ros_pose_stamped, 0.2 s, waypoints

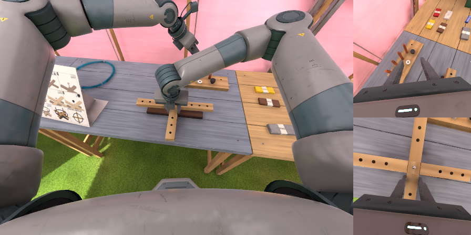R 502 -3 91, 28 -4 -96, -14 -99 0, 40. L 713 -136 243, 27 -58 -77, -91 -42 0, 60. Base. Camera 128 -3 583, 56 -2 -83, -4 -100 0
right_pose: {position: {x: 0.5018, y: -0.0029, z: 0.0910}, orientation: {x: 0.988, y: -0.067, z: 0.141, w: 0.012}}
right_gripper: {position: 0.0396}
left_pose: {position: {x: 0.7132, y: -0.1358, z: 0.2429}, orientation: {x: 0.794, y: -0.504, z: 0.285, w: 0.184}}
left_gripper: {position: 0.0596}
base: {forward: 0.0000, left: 0.0000, turn_left: 0.000}

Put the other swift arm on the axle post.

right_pose: {position: {x: 0.5018, y: -0.0028, z: 0.0902}, orientation: {x: 0.988, y: -0.068, z: 0.141, w: 0.012}}
right_gripper: {position: 0.0596}
left_pose: {position: {x: 0.7134, y: -0.1359, z: 0.2425}, orientation: {x: 0.794, y: -0.505, z: 0.285, w: 0.183}}
base: {forward: 0.0000, left: -0.0001, turn_left: -0.001}
